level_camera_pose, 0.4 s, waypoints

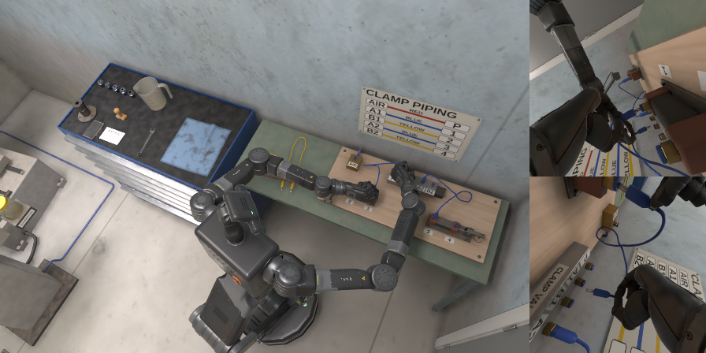R 357 1472 780, 57 33 75, -79 -3 61, 0, tips 16 41 106, 19 50 108, 7 45 63, -10 43 56, -22 42 51. L 220 1483 701, 85 19 49, -52 10 85, 0, tips 17 -41 108, 19 -54 109, 6 -46 63, -10 -43 55, -22 -42 51. Base. Camera 1594, -15 87 46, 99 16 0
R589868445557533575421497561000t500500500i500500500m500500500r500500500l500500500 L555871425585519549448510585000t500500500i500500500m500500500r500500500l500500500 B500500500

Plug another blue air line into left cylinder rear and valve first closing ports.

Rt505521485i505481484l501500501 L554872424t504479484i505520486m500500499r500501500l501500500
